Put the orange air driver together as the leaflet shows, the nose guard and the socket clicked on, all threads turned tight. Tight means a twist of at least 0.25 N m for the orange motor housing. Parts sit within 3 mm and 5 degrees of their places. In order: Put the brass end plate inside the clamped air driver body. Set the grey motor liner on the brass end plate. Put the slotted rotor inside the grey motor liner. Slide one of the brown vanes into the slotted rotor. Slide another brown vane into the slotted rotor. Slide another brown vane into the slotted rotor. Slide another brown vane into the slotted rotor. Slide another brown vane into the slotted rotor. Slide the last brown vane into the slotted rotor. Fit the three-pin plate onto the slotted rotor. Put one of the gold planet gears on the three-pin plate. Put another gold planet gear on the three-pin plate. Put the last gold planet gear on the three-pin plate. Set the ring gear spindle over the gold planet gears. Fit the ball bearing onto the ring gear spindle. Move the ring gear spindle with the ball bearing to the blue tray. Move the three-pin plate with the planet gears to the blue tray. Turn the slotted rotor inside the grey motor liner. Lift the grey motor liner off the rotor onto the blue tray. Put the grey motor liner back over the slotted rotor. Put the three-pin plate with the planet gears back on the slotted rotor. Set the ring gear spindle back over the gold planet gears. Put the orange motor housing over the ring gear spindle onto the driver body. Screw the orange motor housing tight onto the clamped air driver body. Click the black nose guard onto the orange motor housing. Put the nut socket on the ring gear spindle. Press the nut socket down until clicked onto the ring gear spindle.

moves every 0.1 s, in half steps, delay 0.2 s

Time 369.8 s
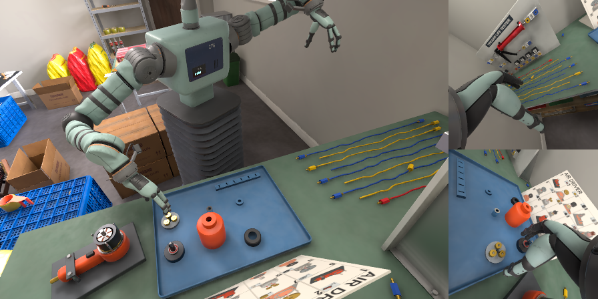C540 R438632344500600500583500444071t513497605i520581606m506581605e366594405 L578565449500600500433500575081t513510603i518411604m503410605e585538536

R499546501
R499522501
hold
R500496503
hold
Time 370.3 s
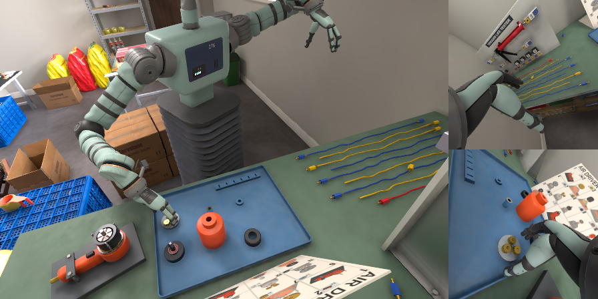C540 R439645344500600500585500447071t513497605i520581606m506581605e370604409 L578565449500600500433500575081t513510603i518411604m503410605e585538536

hold
hold
R500498500
R499498499
hold
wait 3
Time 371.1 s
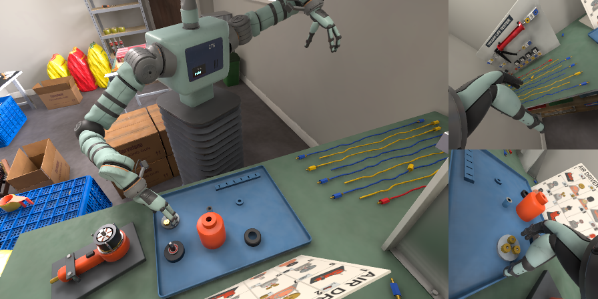C540 R439645344500600500585500447071t513497605i520581606m506581605e370604409 L578565449500600500433500575081t513510603i518411604m503410605e585538536

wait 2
R510506505500502500500
R518516508500504500500
R514520506
R504522504
R500518503
R500512503
